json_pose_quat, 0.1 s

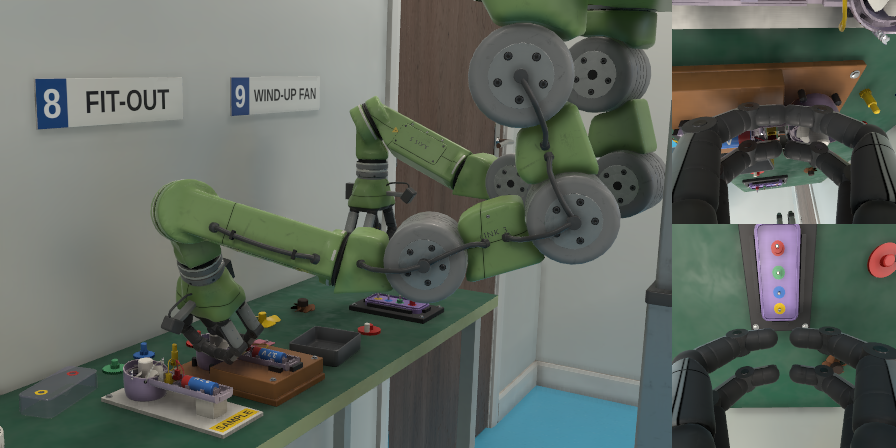R 501 -233 902, 0 0 -100, 0 100 0, 9, tips 18 -12 130, 18 13 130, -18 12 130, -18 -12 131. L 490 219 849, 12 -45 -88, 99 1 13, 0, tips 18 6 129, 18 -5 129, -18 -9 131, -18 9 131. Base. Camera -231 1123 1255, 50 -84 -19, -86 -51 2
{"right": {"position": [0.501, -0.233, 0.902], "rotation": [0.000, 0.001, -1.000, 0.002], "gripper": 0.009, "thumb": [0.018, -0.012, 0.130], "index": [0.018, 0.013, 0.130], "middle": [-0.018, 0.012, 0.130], "ring": [-0.018, -0.012, 0.131]}, "left": {"position": [0.490, 0.219, 0.849], "rotation": [0.210, 0.693, 0.679, -0.120], "gripper": 0.000, "thumb": [0.018, 0.006, 0.129], "index": [0.018, -0.005, 0.129], "middle": [-0.018, -0.009, 0.131], "ring": [-0.018, 0.009, 0.131]}, "base": [0.000, 0.000, 0.000]}

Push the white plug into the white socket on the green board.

{"right": {"thumb": [0.018, -0.012, 0.131], "ring": [-0.018, -0.012, 0.130]}, "left": {"position": [0.490, 0.218, 0.846], "thumb": [0.018, -0.005, 0.122], "index": [0.018, 0.012, 0.117], "middle": [-0.018, 0.013, 0.115], "ring": [-0.018, -0.012, 0.116]}}
